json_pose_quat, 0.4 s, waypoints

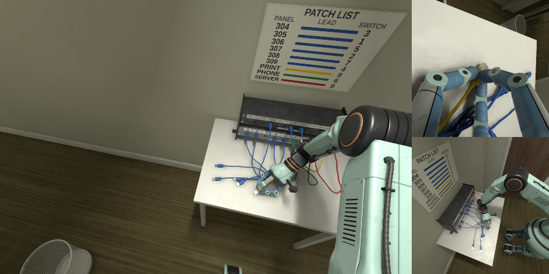R 383 61 27, -46 56 -69, 45 82 36, 6, tips 0 -13 145, 4 2 142, -12 9 146. Base. Camera 47 226 758, 61 13 -79, 21 -98 0
{"arm": {"position": [0.383, 0.061, 0.027], "rotation": [0.299, -0.164, -0.905, -0.256], "gripper": 0.006, "thumb": [0.000, -0.013, 0.145], "index": [0.004, 0.002, 0.142], "middle": [-0.012, 0.009, 0.146]}, "base": [0.000, 0.000, 0.000]}

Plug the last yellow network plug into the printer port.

{"arm": {"position": [0.393, 0.051, 0.059], "rotation": [0.269, -0.256, -0.885, -0.281], "gripper": 0.000, "thumb": [0.000, -0.004, 0.141], "index": [0.003, 0.002, 0.141], "middle": [-0.002, -0.004, 0.138]}}
